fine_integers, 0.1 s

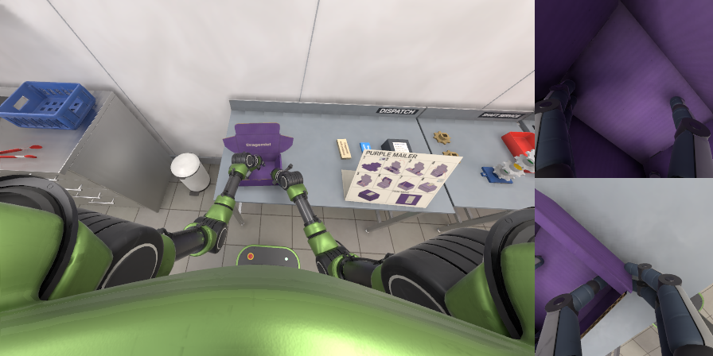R 508 -40 36, 21 -9 -97, -61 -79 -6, 18, tips 0 -27 143, 12 9 147, -12 6 145. L 571 112 17, 7 9 -99, 70 -71 -1, 126, tips 0 75 145, 12 -74 147, -12 -74 147. Base. Camera 93 4 916, 44 3 -90, 7 -100 0
50837,-3953,3642,29341,-10160,3663,1774,0,-2736,14342,1152,900,14651,-1152,597,14509,57063,11180,1681,-28517,-11701,-1527,12610,0,7518,14542,1152,-7362,14663,-1152,-7424,14661,0,0,0

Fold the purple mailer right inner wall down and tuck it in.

51037,-4064,3661,30594,-11010,2849,274,0,-944,13844,1151,-1225,13509,-1152,-938,13741,56657,11202,774,-28568,-11683,-1513,11709,0,7227,14706,1152,-7392,14730,-1151,-6516,15008,0,0,-1
